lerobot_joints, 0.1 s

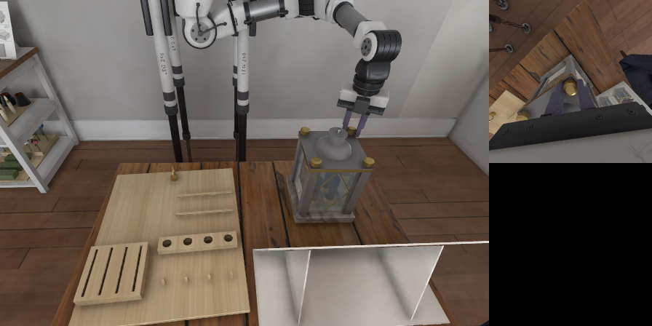R joints -96 105 95 92 76 84 -149, 595 419 224, 0 1 -100, 44 90 1, 25. Torso joints 664. Base. Camera 1183 65 646, -74 8 -67, 8 100 3
{"j1.pos": -95.7, "j2.pos": 104.8, "j3.pos": 95.2, "j4.pos": 91.9, "j5.pos": 75.7, "j6.pos": 84.4, "j7.pos": -149.0, "grip.pos": 23, "t1.pos": 663.7, "forward.pos": 0.0, "left.pos": 0.0, "turn_left.pos": 0.0}

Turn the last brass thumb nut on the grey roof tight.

{"j1.pos": -95.9, "j2.pos": 103.0, "j3.pos": 93.4, "j4.pos": 91.9, "j5.pos": 77.4, "j6.pos": 86.0, "j7.pos": -118.3, "grip.pos": 0, "t1.pos": 663.7, "forward.pos": 0.0, "left.pos": 0.0, "turn_left.pos": 0.0}
